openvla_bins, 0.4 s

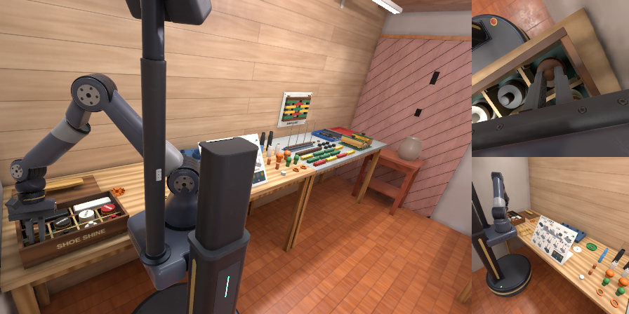R -637 260 768, 3 99 10, -88 8 -47, 15. Base. Camera 688, 12 -91 -39

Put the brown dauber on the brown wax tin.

128 128 128 128 128 128 60 128 128 128
